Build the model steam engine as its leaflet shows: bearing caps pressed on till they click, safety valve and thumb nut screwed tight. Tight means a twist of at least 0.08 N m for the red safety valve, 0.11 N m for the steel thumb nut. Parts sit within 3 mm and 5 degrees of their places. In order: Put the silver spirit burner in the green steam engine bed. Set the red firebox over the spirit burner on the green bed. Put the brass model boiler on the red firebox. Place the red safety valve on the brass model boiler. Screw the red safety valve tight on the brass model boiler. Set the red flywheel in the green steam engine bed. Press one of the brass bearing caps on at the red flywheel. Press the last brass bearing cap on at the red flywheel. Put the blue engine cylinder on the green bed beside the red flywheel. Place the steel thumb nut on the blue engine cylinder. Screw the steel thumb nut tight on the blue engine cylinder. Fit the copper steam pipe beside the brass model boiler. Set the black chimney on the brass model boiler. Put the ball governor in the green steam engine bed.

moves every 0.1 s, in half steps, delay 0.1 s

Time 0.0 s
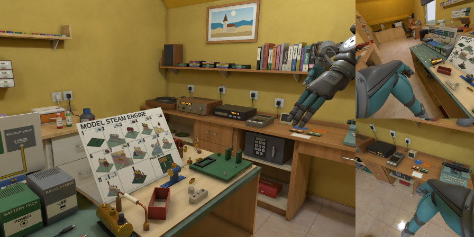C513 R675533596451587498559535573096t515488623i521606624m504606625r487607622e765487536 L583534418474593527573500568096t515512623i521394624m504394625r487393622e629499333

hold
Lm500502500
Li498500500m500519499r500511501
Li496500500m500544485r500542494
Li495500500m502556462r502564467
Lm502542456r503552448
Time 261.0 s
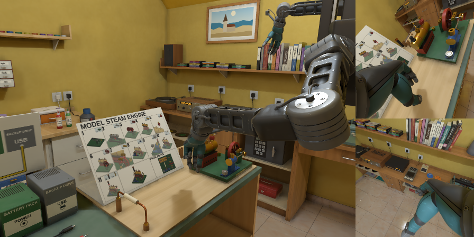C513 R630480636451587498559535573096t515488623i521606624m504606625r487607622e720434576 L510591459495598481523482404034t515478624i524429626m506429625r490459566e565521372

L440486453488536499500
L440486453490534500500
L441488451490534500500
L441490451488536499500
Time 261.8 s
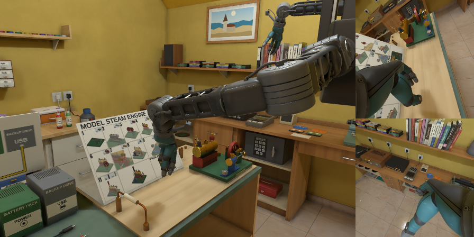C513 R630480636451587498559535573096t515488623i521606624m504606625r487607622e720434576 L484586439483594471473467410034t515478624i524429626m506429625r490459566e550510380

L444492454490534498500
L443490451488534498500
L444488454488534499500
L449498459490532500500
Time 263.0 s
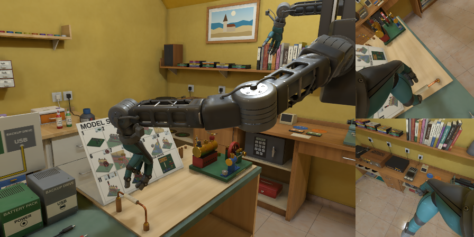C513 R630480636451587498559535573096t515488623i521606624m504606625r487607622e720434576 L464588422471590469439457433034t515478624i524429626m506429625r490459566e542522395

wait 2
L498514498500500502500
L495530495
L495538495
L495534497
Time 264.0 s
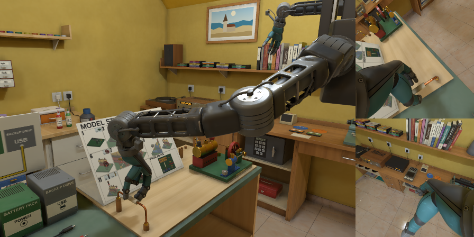C513 R630480636451587498559535573096t515488623i521606624m504606625r487607622e720434576 L462598421470590469440457433034t515478624i524429626m506429625r490459566e541526399

L500500498
hold
L500500500t500496500i500505500m500504500
hold
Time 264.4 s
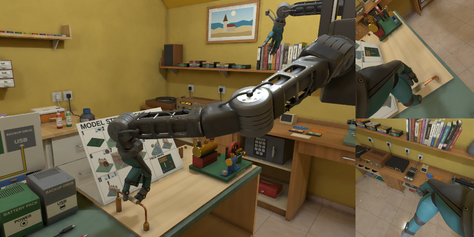C513 R630480636451587498559535573096t515488623i521606624m504606625r487607622e720434576 L462598421470590469440457433034t515478624i524429626m506429625r490459566e542526399

Li500506500m501504500
Lt500497500i500506500m501504500
Lt499497500i500506500m500504500
Lt499497500i500506500m500504500
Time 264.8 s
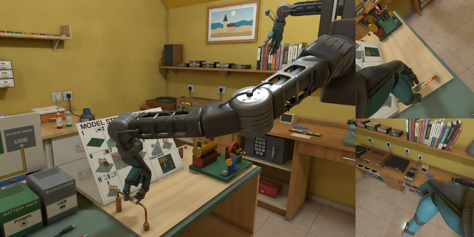C513 R630480636451587498559535573096t515488623i521606624m504606625r487607622e720434576 L462598421470590468440457433023t516473624i524436626m507434625r490459566e542526399

Lt500496500i500506500m500505500
Lt500496500i500506500m500504500
Lt500496500i500506499m500505500
Lt500499500m500505500
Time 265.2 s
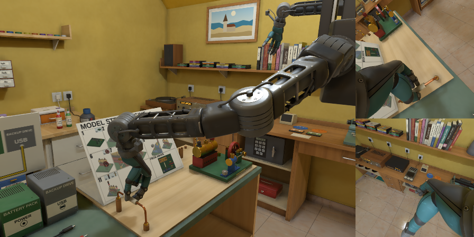C513 R630480636451587498559535573096t515488623i521606624m504606625r487607622e720434576 L462598421470590469440457433013t515470624i524443626m506440625r490459566e542526399

Lt500501500i500501499m500505500
Lm500505500
Lm500505500
Lt501492498i499503499m500502499
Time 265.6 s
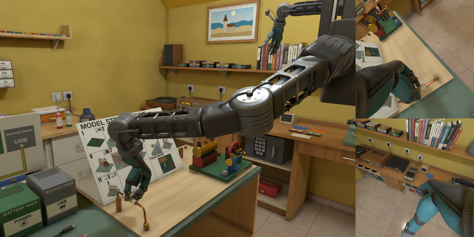C513 R630480636451587498559535573096t515488623i521606624m504606625r487607622e720434576 L462598421470590469440457433012t515472625i524444625m507445626r490459566e542526399

Lt502481495i498507498m499505497r500500497
Lt503473491i498511496m499509494
Lt502474490i498512495m499511493r500500497
Li497513494m499513493r500500497
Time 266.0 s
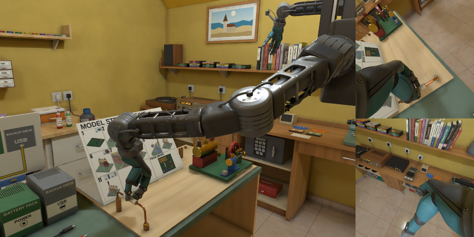C513 R630480636451587498559535573096t515488623i521606624m504606625r487607622e720434576 L462598421470590469440457433008t515468624i524445625m506445625r490459563e542526399

L498500500i497513495m499512494r500500497
Lt502475491
Lr500500497
L500502500
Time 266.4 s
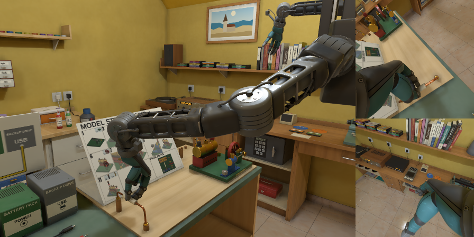C513 R630480636451587498559535573096t515488623i521606624m504606625r487607622e720434576 L462598421470590468440457433007t515468624i524446625m508446625r490459560e541526399

hold
L500488500r500499498
L502462500
L502434500
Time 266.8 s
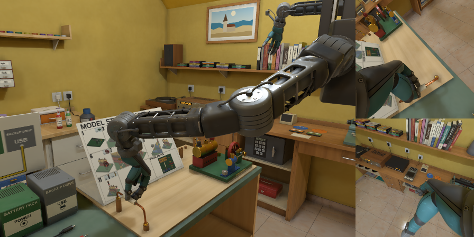C513 R630480636451587498559535573096t515488623i521606624m504606625r487607622e720434576 L462595421470590469440457433000t515459622i523452623m507451622r490459558e542525398

L504414503i498507498m499506498r500499499
L512402513500500500500t502484493i498508497m498507497
L517420518t500502503i500499502m499499503r500502509
L512460513
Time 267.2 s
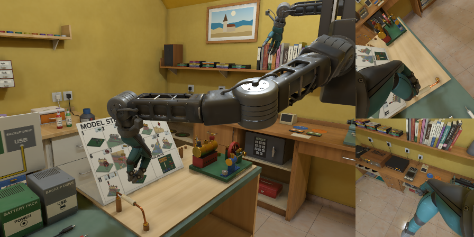C513 R630480636451587498559535573096t515488623i521606624m504606625r487607622e720434576 L464577423470590468440456433000t515458622i524452624m506452623r490458556e542517392

Lt500500502m501498502
Lt501496499i499502499m501501499
L500500500t501487495i498506497m500505497r500499499
Lt502480492i498510496m499509495r500500497
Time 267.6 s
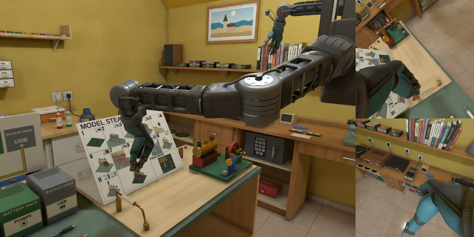C513 R630480636451587498559535573096t515488623i521606624m504606625r487607622e720434576 L464575424470590468440456433000t515459624i523450626m506450625r490460566e542517392

Lt503475489i497512495m499511494r500500497
L500504500t503478490i497510495m499509494r500500498
L498512498t501493496i499499499m500498498r500500501
L498522498t499515501i502481502m500483501r500500503
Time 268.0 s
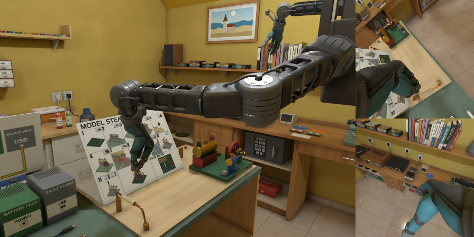C513 R630480636451587498559535573096t515488623i521606624m504606625r487607622e720434576 L464575424470590468440456433000t516456623i524450625m507451624r490460563e542517392

L498526498500500498500t499528502i501476501m501475502
L498526498t499528502i501481500m500481501r500500502
L496524497i499487498m499486500
L496524497502500500500i499494499m499493500
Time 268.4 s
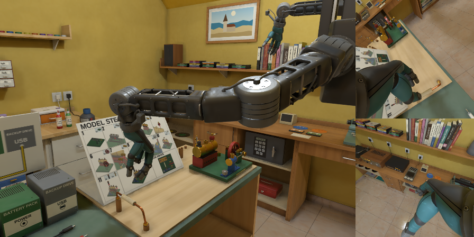C513 R630480636451587498559535573096t515488623i521606624m504606625r487607622e720434576 L464580423471590469439457433037t515480625i525428626m507428625r490460566e542520393

L498526500502500498500
L498526498
L498524498
L498524498500500498500
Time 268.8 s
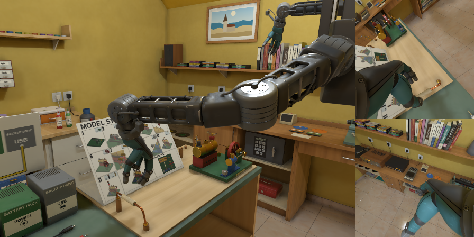C513 R630480636451587498559535573096t515488623i521606624m504606625r487607622e720434576 L463586423472591470439458433046t515484624i524423625m507423625r490460566e542522395

L498526498
L496526497
L496526497
L496524497
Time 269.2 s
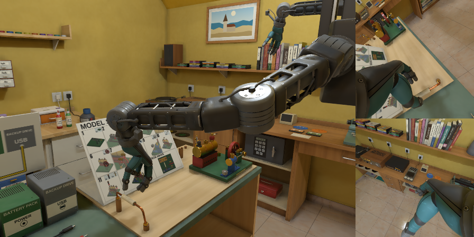C513 R630480636451587498559535573096t515488623i521606624m504606625r487607622e720434576 L463591422473591470439459432046t515484624i524423625m507423625r490460566e541525398

L498524498
L498526498
L498526498
L496520497
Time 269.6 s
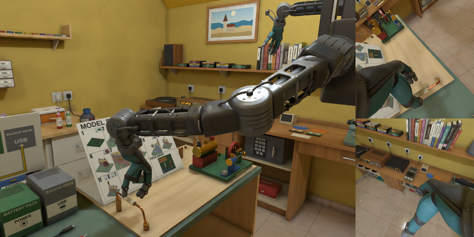C513 R630480636451587498559535573096t515488623i521606624m504606625r487607622e720434576 L462597422473591470439459432046t515484624i524423625m507423625r490460566e541527400

L498510498
hold
L500500500
hold
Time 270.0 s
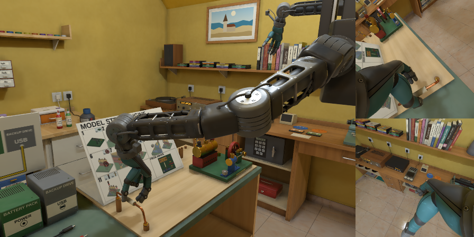C513 R630480636451587498559535573096t515488623i521606624m504606625r487607622e720434576 L462599421472591470439459432046t515484624i524423625m507423625r490460566e541527401

hold
Lt500496500i500502500m500503500
Lt500494500i500505500m500505500
Lt500494500m500505500
Lt500495500i500505500m500505500
Lt500496500i500505500m500505500
Lt500496500i500505500m500505500
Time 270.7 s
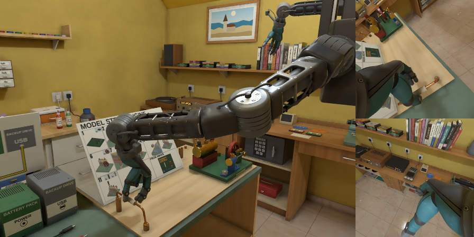C513 R630480636451587498559535573096t515488623i521606624m504606625r487607622e720434576 L462599421472591470439459432033t515477624i524429625m506429625r490460566e541527401

Lt500496500i500505500m500505500
Lt500496500i500505500m500505500
Lt500496500i500505500m500505500
Lt500496500i500505500m500505500
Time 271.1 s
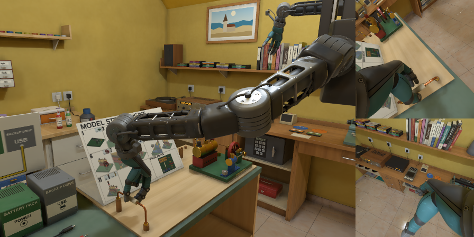C513 R630480636451587498559535573096t515488623i521606624m504606625r487607622e720434576 L462599421472591470439459432023t515473624i524435625m506435625r490460566e541527401

Lt500495500i500505500m500505500
Lt500495500i500505500m500505500
Lt500495500i500505500m500505500
Lt500495500i500506500m500505500
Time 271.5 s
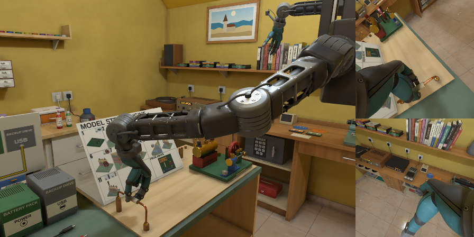C513 R630480636451587498559535573096t515488623i521606624m504606625r487607622e720434576 L462599421472591470439459432012t515468625i524441626m506441626r490460566e541527401

Lt500498499i500502499m500501499
Lt501489496i499505498m499504497r500500499
Lt502480492i498508496m499508495r500500497
Lt502476491i497510496m499510495
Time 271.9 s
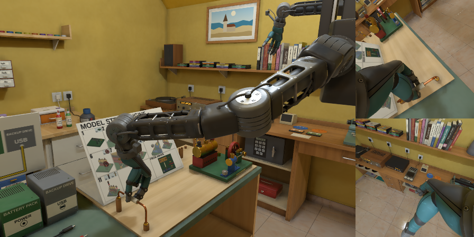C513 R630480636451587498559535573096t515488623i521606624m504606625r487607622e720434576 L462599421472591470439459432009t515467624i524443625m506443625r490460565e541527401

Lt502478492i497511496r500500497
Lm500510495r500500497
L500480500
L500454500r500500497
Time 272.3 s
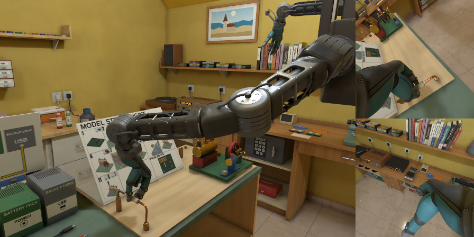C513 R630480636451587498559535573096t515488623i521606624m504606625r487607622e720434576 L462598421472591470439459432007t515465624i523443625m507443625r490460561e541527400

L500428500
L504410503r500499497
L514402513
L523404525
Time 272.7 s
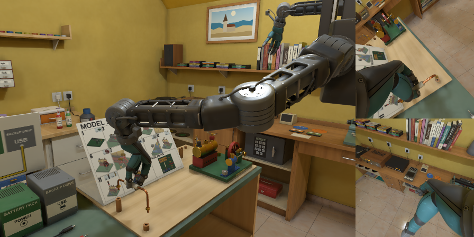C513 R630480636451587498559535573096t515488623i521606624m504606625r487607622e720434576 L463582422472591470439459433006t515464624i523444625m507443625r490459558e542520394

L538416541502500498500i499507497m499506498r500499499
L550432555t502488495
L560454566m499506498r500499499e512468472
L566472573t502487495i499508497r499499499
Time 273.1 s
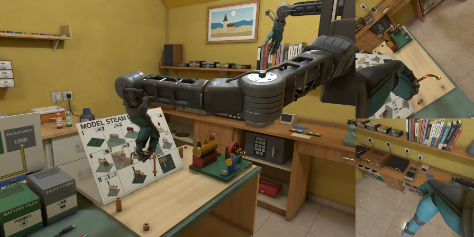C513 R630480636451587498559535573096t515488623i521606624m504606625r487607622e720434576 L472566431472591470438459433000t516455621i522448624m506449623r490458557e544513387

L570484578
L571492580502498500500r500499499
L571494578t502487494i498509497m500506497
L570494578
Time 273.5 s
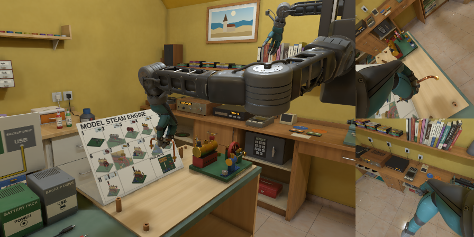C513 R630480636451587498559535573096t515488623i521606624m504606625r487607622e720434576 L487563448472591470439459432000t516455622i523448624m506449623r490457556e545511385

L569496580
L571496580t501493498i499506498m499503499
L571496578t500498500i499503499m499501501
L571494578
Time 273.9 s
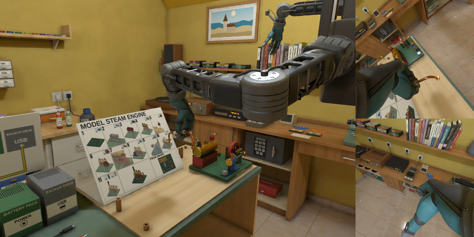C513 R630480636451587498559535573096t515488623i521606624m504606625r487607622e720434576 L503561464472591470439459432000t516456622i523448625m506450623r490457555e544518390

L571494580t500496499i499504499m500502500
L571494580502498498500
L571496580m500503499
L571496578t500494498i499505498
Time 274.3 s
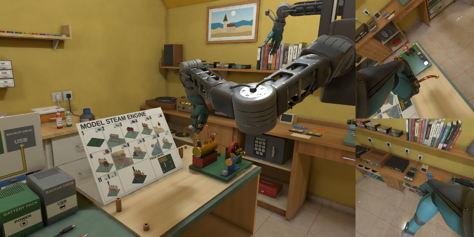C513 R630480636451587498559535573096t515488623i521606624m504606625r487607622e720434576 L518560480473592470440460431000t516457623i523448625m506450624r490457555e541527400

L571494578
L571494578
L570502578e484518566
L568514576e488516565
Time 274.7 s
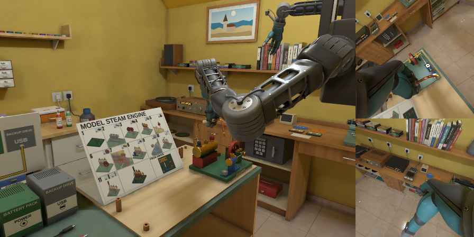C513 R630480636451587498559534573096t515488623i521606624m504606625r487607622e720434576 L534559497473592470440460431000t515457623i523448625m506450624r490457555e539534415

L552534556e500522547
L534556534
L514558513t501492497i499505498m500503498
L503544505t501490497i499506498m500504498
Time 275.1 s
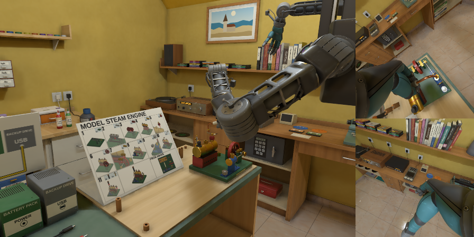C513 R630480636451587498559535573096t515488623i521606624m504606625r487607622e720434576 L543568507473592470440460431000t515457623i523448625m506450624r490457555e540539421

L500524502t501489496m500505498
Lt500495498i499504498m500502499
Lt500494498i499506498m500503499
hold
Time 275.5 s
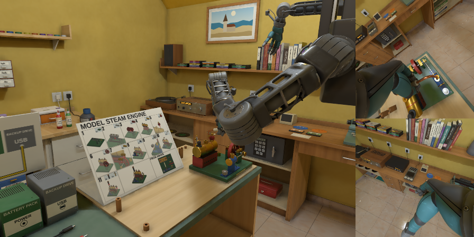C513 R630480636451587498559535573096t515488623i521606624m504606625r487607622e720434576 L543572507473592471440460431000t516457623i524448625m506450624r490457555e541539421

hold
hold
hold
L498500498505498503500
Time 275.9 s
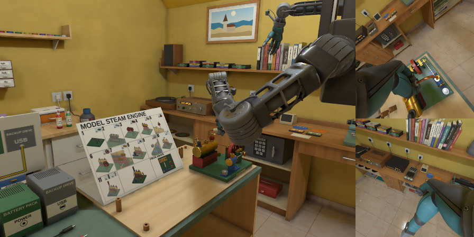C513 R630480636451587498559535573096t515488623i521606624m504606625r487607622e720434576 L543572507473592471439460431000t516457623i524449625m506450625r490457555e541539421

L499502496509494506500
L499504494511494508500t501493497
L499504494511494506500
L499504494511494506500i498505498
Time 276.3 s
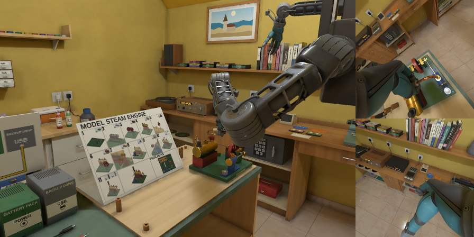C513 R630480636451587498559535573096t515488623i521606624m504606625r487607622e720434576 L543573506470592476444463426000t516457623i524449625m506450625r490457555e542539415

L501506494511494506500
L501506496511494506500
L499506496511494508500
L499508494511494508500
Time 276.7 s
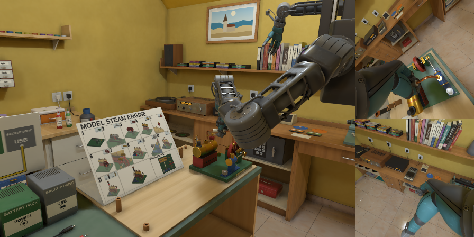C513 R630480636451587498559535573096t515488623i521606624m504606625r487607622e720434576 L543574505466592482450466421000t516457623i524449625m506451624r490457555e543538409

L501510494513494507500
L501510494513494507500
L499510496511494506500
L499510496509494506500
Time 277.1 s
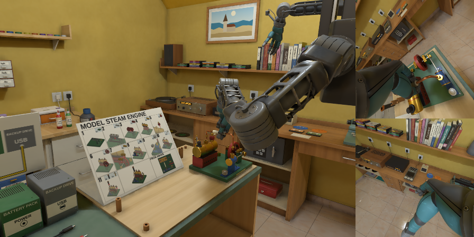C513 R630480636451587498559535573096t515488623i521606624m504606625r487607622e720434576 L543576504463592488455471416000t516457623i524449625m506451624r490457555e546537403

L501508496509494506500
hold
hold
hold
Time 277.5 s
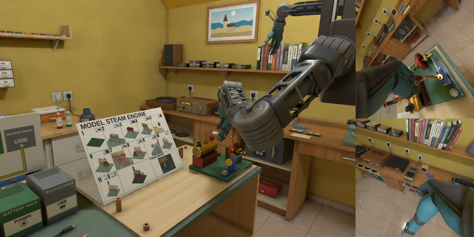C513 R630480636451587498559535573096t515488623i521606624m504606625r487607622e720434576 L543577504461591491458473413000t516457623i524449625m506451624r490457555e547536400

hold
hold
L500502502500502500500
L502506502
L502506502500502502500
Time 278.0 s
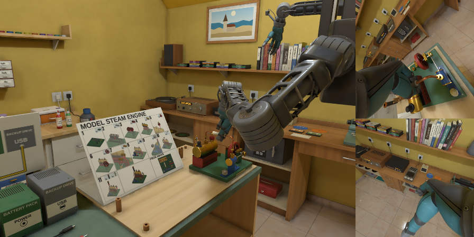C513 R630480636451587498559535573096t515488623i521606624m504606625r487607622e720434576 L543578504460591491457473414000t516457623i524449625m506451624r490457555e547536401

L500506500
hold
L500504498
hold
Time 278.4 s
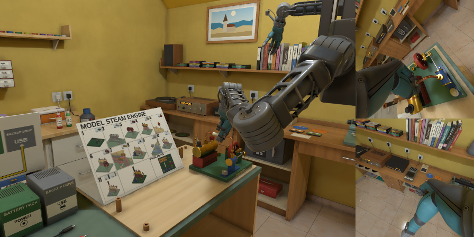C513 R630480636451587498559535573096t515488623i521606624m504606625r487607622e720434576 L543579504460591491457473414000t516457623i524449625m506451624r490457555e547536401

L500504500
hold
L500504500
L500504500
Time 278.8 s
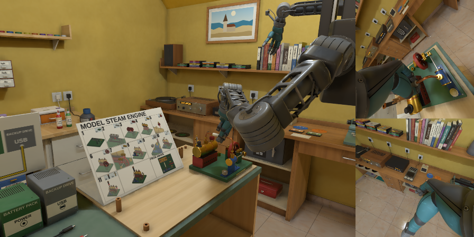C513 R630480636451587498559535573096t515488623i521606624m504606625r487607622e720434576 L543579504460591491457473414000t516457623i524449625m506451624r490457555e547536401

L500504500
L500504500
hold
Lt501493498
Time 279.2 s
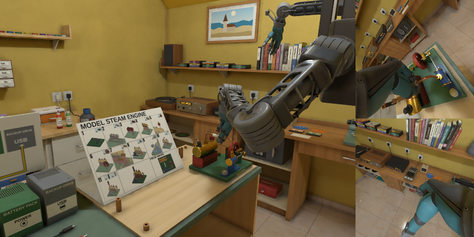C513 R630480636451587498559535573096t515488623i521606624m504606625r487607622e720434576 L543580504460591491457473414000t516457623i524449625m506451624r490457555e547537400

hold
hold
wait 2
L500504500
L500506500
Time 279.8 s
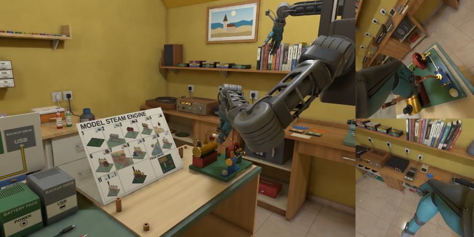C513 R630480636451587498559535573096t515488623i521606624m504606625r487607622e720434576 L543580504460591491457473414000t516457623i524449625m506451625r490457555e547537400

L502506500t502492497
L502504500
L500504500i498506498
hold
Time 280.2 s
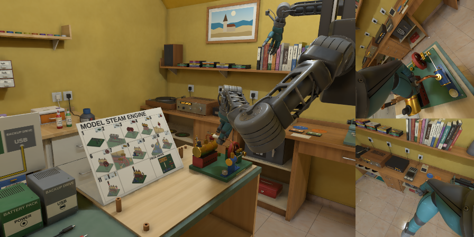C513 R630480636451587498559535573096t515488623i521606624m504606625r487607622e720434576 L543582504460591491457473414000t516457623i524449625m506451625r490457555e548537400

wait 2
Lt501496499i499503499m500502499
Lt500499500i501500500m500501500
Lt500502500i500498500m500498500
Lt500504500i500496500m500495500
Lt500511500i500489500m500487500r500501503
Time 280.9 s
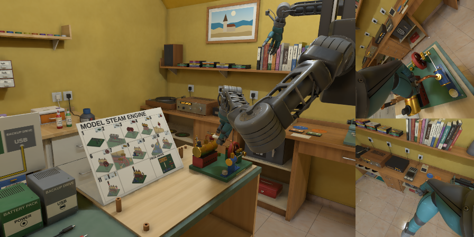C513 R630480636451587498559535573096t515488623i521606624m504606625r487607622e720434576 L543582504460591491457473414000t516458624i524447626m506450625r490457555e548537400

Lt499523501i500480500m500479501r500501505
Lt499519501i500481500m500480501r500501506
Lt499513500r500501505
Lm500494500r500501505
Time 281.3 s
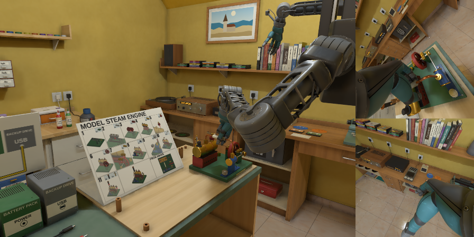C513 R630480636451587498559535573096t515488623i521606624m504606625r487607622e720434576 L543582504460591491457473414035t515478625i524428626m506428625r490458561e548537400

Lt500502500r500502504
Lr500501503
hold
hold
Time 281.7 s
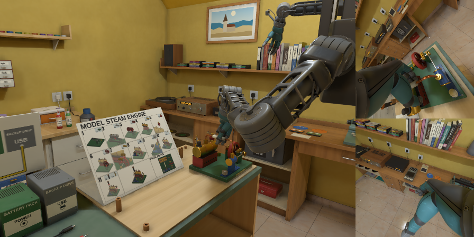C513 R630480636451587498559535573096t515488623i521606624m504606625r487607622e720434576 L543582504460591491457473414041t515481624i524425626m506425625r490460566e548537400

hold
L504474501
L507446504
L504420503502498500500
L499410504502496498500
